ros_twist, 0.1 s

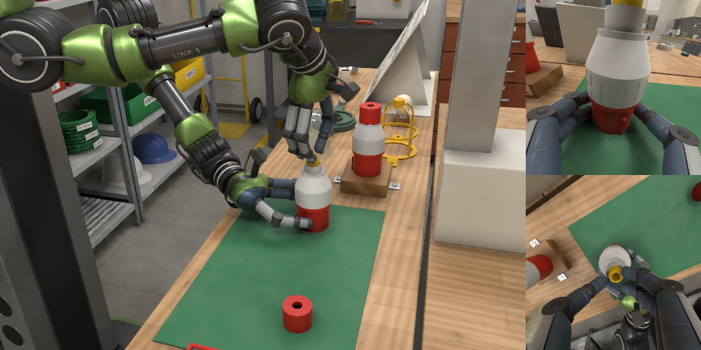R 568 46 148, 0 0 -100, -33 -94 0, 18, tips 0 -18 145, 12 18 147, -12 17 146. L 561 41 24, 96 7 -26, 7 -100 0, 49, tips 0 33 146, 12 -33 146, -12 -33 146. Camera 789 -666 492, -36 81 -46, 92 38 -5

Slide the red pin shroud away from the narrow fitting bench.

right_twist: {linear: {x: 0.012, y: -0.064, z: 0.063}, angular: {x: -0.41, y: 0.04, z: 1.39}}
right_gripper: {position: 0.048}
right_thumb: {thumb_x: 0.000, thumb_y: -0.079, thumb_z: 0.001}
right_index: {index_x: 0.000, index_y: 0.069, index_z: 0.000}
right_middle: {middle_x: 0.000, middle_y: 0.072, middle_z: 0.005}
left_twist: {linear: {x: 0.000, y: 0.000, z: 0.000}, angular: {x: 0.00, y: 0.00, z: 0.00}}
left_gripper: {position: 0.034}
left_thumb: {thumb_x: 0.000, thumb_y: 0.000, thumb_z: 0.000}
left_index: {index_x: 0.000, index_y: 0.000, index_z: 0.000}
left_middle: {middle_x: 0.000, middle_y: 0.000, middle_z: 0.000}
